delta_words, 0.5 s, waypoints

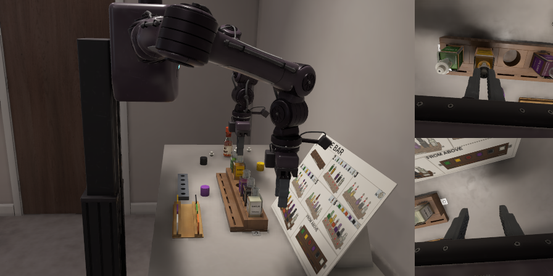R 188 374 811, 0 100 0, -7 0 -100, 50. L 131 417 1290, 0 100 0, 8 0 -100, 11. Base. Camera 1432, 1 27 96, 100 -3 0

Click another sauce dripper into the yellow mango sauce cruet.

R right 0 tipaway 0 L down 6 tipaway 0 open 17 B500500500
